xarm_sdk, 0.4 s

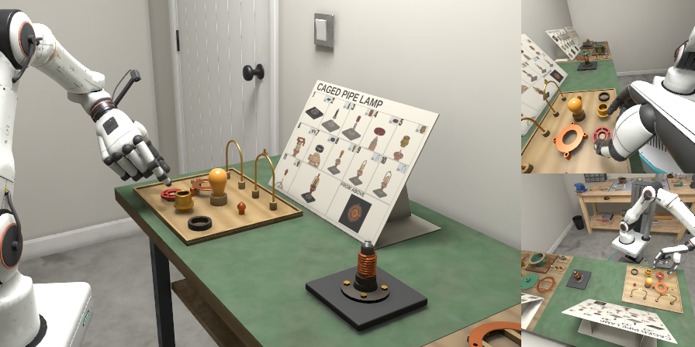R 313 453 81, 60 7 -79, 13 -99 1, 42, tips 21 23 177, 21 111 179, 9 62 106, -14 57 94, -31 56 85. Camera 477 -853 554, 5 94 -35, 100 -6 -1
arm.set_servo_cartesian([313.4, 452.9, 80.9, 179.2, -37.4, 7.8])
arm.set_gripper_position(264)
arm.move_thumb(21.1, 22.7, 176.6)
arm.move_index(21.4, 110.9, 178.5)
arm.move_middle(9.1, 61.7, 105.7)
arm.move_ring(-13.9, 57.3, 93.8)
arm.move_little(-30.6, 55.9, 84.9)

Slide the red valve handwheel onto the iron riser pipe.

arm.set_servo_cartesian([310.5, 458.0, 60.4, 179.7, -37.1, 7.9])
arm.move_thumb(21.2, 22.5, 176.6)
arm.move_middle(9.0, 61.6, 105.4)
arm.move_ring(-14.0, 57.3, 93.9)
arm.move_little(-30.3, 55.9, 84.9)
